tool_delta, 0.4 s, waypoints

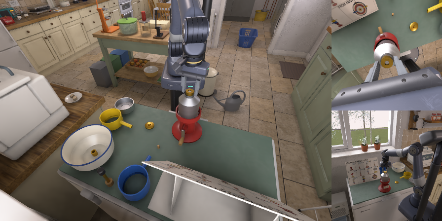R 81 374 501, -1 100 1, -89 -1 45, 42. Base. Camera 645, -3 69 72, 100 5 0

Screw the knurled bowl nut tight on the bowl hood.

R501500499500500500459
